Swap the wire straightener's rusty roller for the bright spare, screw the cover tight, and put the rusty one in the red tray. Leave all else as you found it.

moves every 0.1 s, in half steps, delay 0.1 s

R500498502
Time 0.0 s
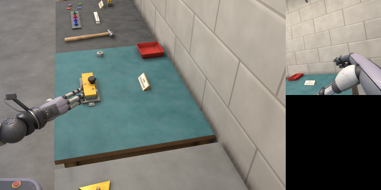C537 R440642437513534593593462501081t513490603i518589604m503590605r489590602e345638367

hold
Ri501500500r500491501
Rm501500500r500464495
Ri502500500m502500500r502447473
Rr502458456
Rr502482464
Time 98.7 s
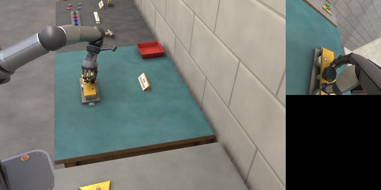C537 R443689533500600500481500402046t513510604i520569605m505569606r492534555e416618495

R498498500500354500500
R498498500500356500500
R498498502498356500500
R498498502498356500500
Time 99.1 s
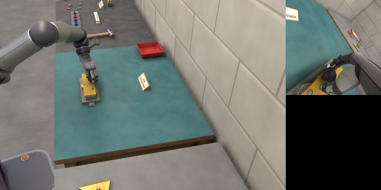C537 R443689533500600500563500422046t513510604i520569605m505569606r492534555e413613485

R496498502500356500500
R496498502500356500500
R496498502500356500500e476554361
R496498502500356500500
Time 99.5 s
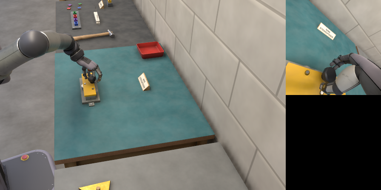C537 R443689533499600500600501497046t513510604i520569605m505569606r492534555e409616464

R498498502500362498500
R498498502500370498500
R500498502502402496500
R502496502502442498500
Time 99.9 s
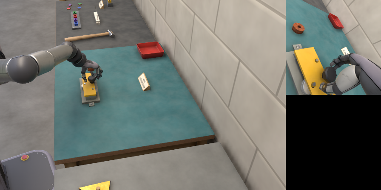C537 R442689533499600500575501566046t513510604i520569605m505569606r492534555e404627447

hold
hold
R498500502
hold
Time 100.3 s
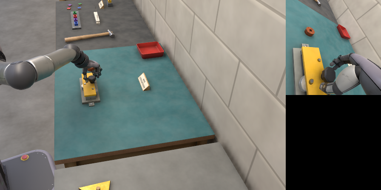C537 R443689533500600500567500574046t513510604i520569605m505569606r492534555e404629446

Rt500505500i500495500m500495500
R498500500500502500500
R498500500500504500500t500505500i500495500m500494500
R498500502500508500500t500504500i500495500m500494500
R500498502500514500500t500504500i500495500m500494500
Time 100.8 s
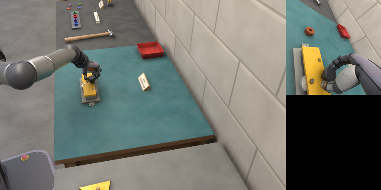C537 R442689533500600501569500572035t513515604i520563605m505562606r492534555e404629446

R500498502498526500500t500499500i500495500m500499499e506492510
R498498502498546500500t500504500i499498500m500497499
R498500500498580500500t501513498i499495499m500493498r500500498
R498500500500610500500t502516497i499494499m500492498
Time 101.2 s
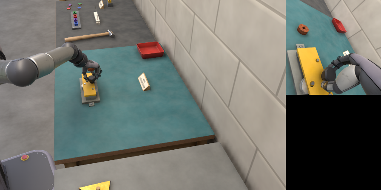C537 R442689533499600500585501553033t512516605i520561606m505561606r492534555e406625450

R500500502500630498500i499493498m500491497r500500497
R500498502500640498500t501515497i499491498m500490497
R500498502500642498500t501516496r500500498e529456633
R498498502500644498500t502519496i499491498m499489497r500500498
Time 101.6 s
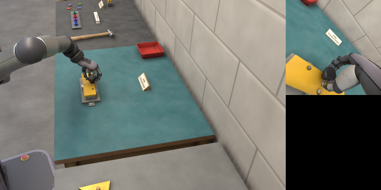C537 R443689533499600500597501476031t512516604i521560605m506560605r492534552e410614469

R498498502500644498500t503521495i498490498m499489497r500500498
R498498502498644498500t503523494m499488496r500500498
R498498502498642498500r500500498
R498498502498642498500m500489496r500501498
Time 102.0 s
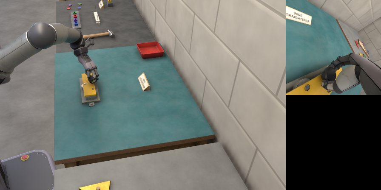C537 R443689533500600500546500411031t512516604i520560605m505560605r492534549e414614488

R498498502500642500500
R498498502500642500500
R498498502500642500500t503522494i499489497m500488496r500501499
R498498502500644500500
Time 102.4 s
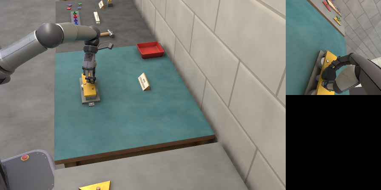C537 R443689533500600500463500407031t512517604i520560606m505561605r492535548e417619496

R498498502500644500500
R498498502500644500500
R498500502500642500500e508518438
R498500502500642500500e510534406
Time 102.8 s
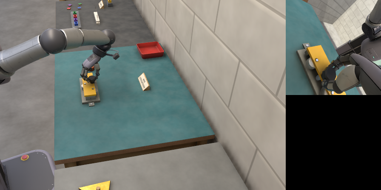C537 R442689533500600500406500467031t513517604i521560605m505561606r492536547e419623490

R500500502500644500500e505546380
R500498502500644500500e491544368
R500498502500644500500
R500498502500636500500
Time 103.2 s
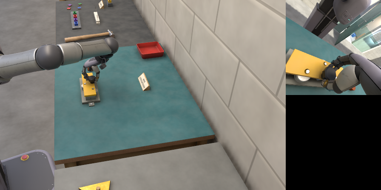C537 R442689533500600500413501549031t513517604i521560605m505561606r492536547e418629470

R498498502500596502500
R498498502502550502500
R498498502500518500500
hold
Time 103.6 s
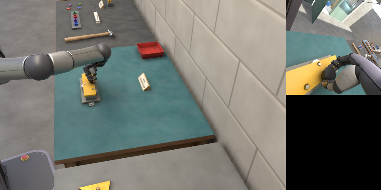C537 R442689533499600500441499581031t513517604i521560605m505560605r492536547e414629460

R498498502
hold
R500498502500498500500t501511498i499494499m500494498
Rt500499500i500499500m500499500
R498498502500490500500t500499500i500502500m500501500
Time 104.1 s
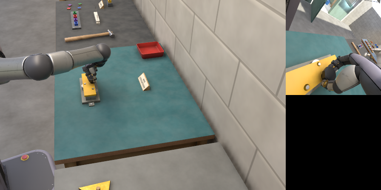C537 R442689533500600500441500581032t513516605i521561605m505561606r492536547e414629460

R498498500500474500500t500498500i500503500m500503500
R498500500500444500500t500497500i500504500m500504500
R498500502500406500500t500494500i500506500m500507500r500499502
R498500502500376500500t500495500i499505500r500499504
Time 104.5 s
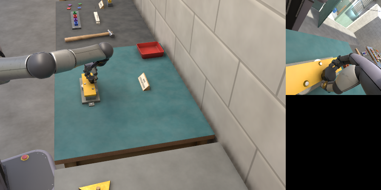C537 R442689533500600500420500561041t513512605i521565606m505566606r492535548e417630466

R498500504500360500500t500498500r500498505
R498498502500356500500r500499505
R498498502500356500500r500500504
R498496502500356500500
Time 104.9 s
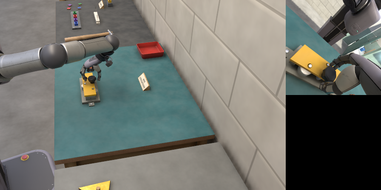C537 R443690533500600500402501481046t513510605i520568606m505569606r492534554e422630483

R498498502500356500500e492470566
R498498502498356500500e476440561
R496498502498356500500e463422549
R496496500498354500500e461426525
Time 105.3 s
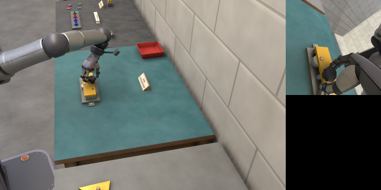C537 R443690533501600500451501413046t513510605i520568606m505569606r492534555e419622494

R498496498498354500500
R498498498500356502500
R498498500500356502500
R498498502500356500500
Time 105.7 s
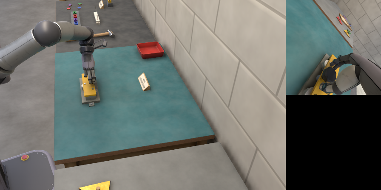C537 R443690533500600500534500406046t513510605i520568606m505569606r492534555e414614490

R498498502500356500500
R496498502500356500500
R496498502500356500500
R496498502500354500500
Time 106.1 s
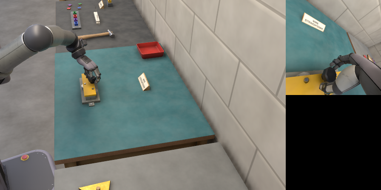C537 R443690533499600500594501465046t513510605i520568606m505569606r492534555e411613473

R498498502500354498500e474564357
R498498500500360498500
R498498500500370498500
R498498502500384498500
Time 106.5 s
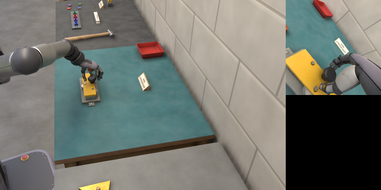C537 R442690533499600500589501546046t513510605i520568605m505569606r492534555e406624451

R500498504502420498500
hold
hold
hold
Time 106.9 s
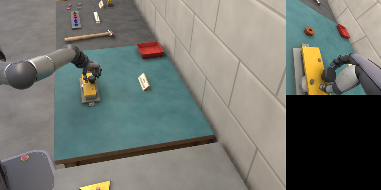C537 R442689533500600500568500574046t513510605i520568605m505569606r492534555e404629446

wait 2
Rt500505500i500495500m500494500
R498498502500502500500
R498498502500506500500t499505500i500495500m500494500
R498498502500512500500t499504500i500494500m500494500
